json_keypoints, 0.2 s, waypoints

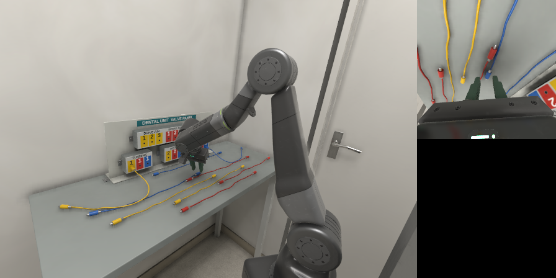R 512 235 896, 35 -23 -91, 54 84 0, 27. Base. Camera -254 387 1298, 92 -23 -31, -22 -97 8
{"arm": {"points": [469.8, 262.3, 1004.8, 499.4, 214.8, 896.1, 525.2, 254.6, 896.0]}, "base": [0.0, 0.0, 0.000]}

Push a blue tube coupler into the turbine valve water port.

{"arm": {"points": [477.2, 271.3, 1002.3, 502.1, 222.2, 893.6, 529.5, 254.6, 893.5]}, "base": [-0.1, -0.1, 0.000]}
